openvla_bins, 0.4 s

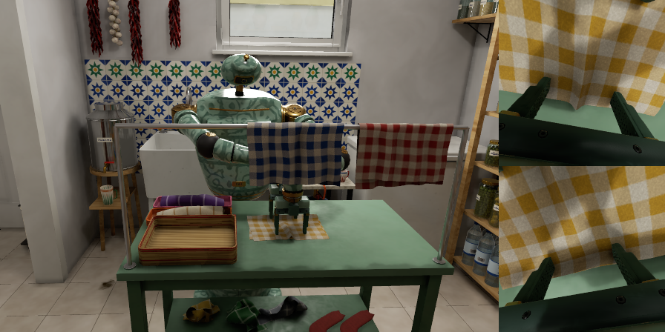R 129 187 1318, -2 95 30, -100 0 -5, 82. L 143 223 1201, -1 95 31, 100 -1 5, 86. Base. Camera 596, 2 -95 -30

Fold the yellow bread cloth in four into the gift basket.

128 128 128 128 128 128 167 128 129 128 128 128 128 171 128 128 128
